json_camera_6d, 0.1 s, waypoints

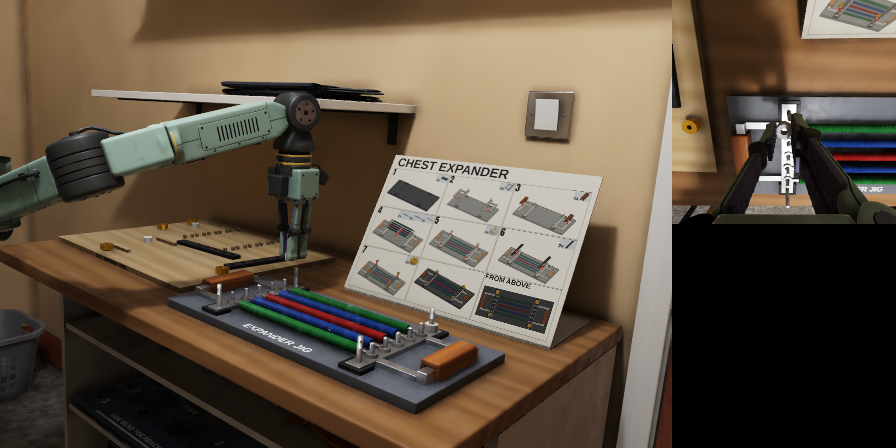R -83 43 1127, -5 98 19, 75 16 -64, 18. Base. Camera 354, 5 -98 -19
{"arm": {"position": [-0.083, 0.043, 1.127], "rotation": [0.662, -0.109, 0.742, 0.748, 0.159, -0.644], "gripper": 0.018}, "base": [0.000, 0.000, 0.000]}

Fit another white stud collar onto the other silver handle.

{"arm": {"position": [-0.073, 0.055, 1.129], "rotation": [0.659, -0.107, 0.745, 0.751, 0.161, -0.641], "gripper": 0.009}, "base": [0.000, 0.001, 0.000]}
